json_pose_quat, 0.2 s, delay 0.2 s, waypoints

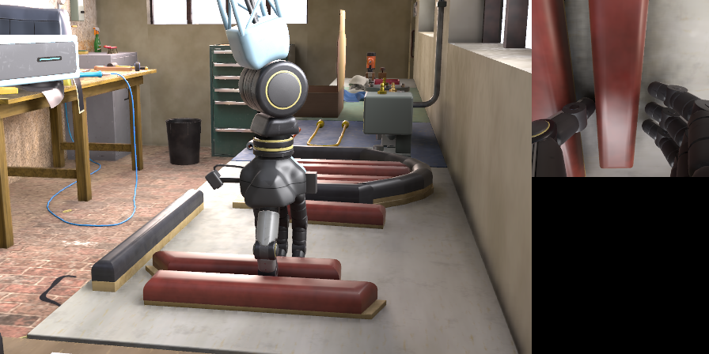R 624 95 27, 0 3 -100, -21 98 3, 69, tips 0 -47 176, 30 45 178, 0 45 178, -30 45 178. Camera 1007 -845 394, -38 90 -22, 92 39 0
{"arm": {"position": [0.624, 0.095, 0.027], "rotation": [0.001, 0.107, -0.994, -0.016], "gripper": 0.069, "thumb": [0.000, -0.047, 0.176], "index": [0.030, 0.045, 0.178], "middle": [0.000, 0.045, 0.178], "ring": [-0.030, 0.045, 0.178]}}

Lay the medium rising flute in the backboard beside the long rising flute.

{"arm": {"rotation": [0.002, 0.114, -0.993, -0.017], "gripper": 0.047, "thumb": [0.000, -0.034, 0.176], "index": [0.030, 0.033, 0.178], "middle": [0.000, 0.033, 0.178], "ring": [-0.030, 0.032, 0.178]}}
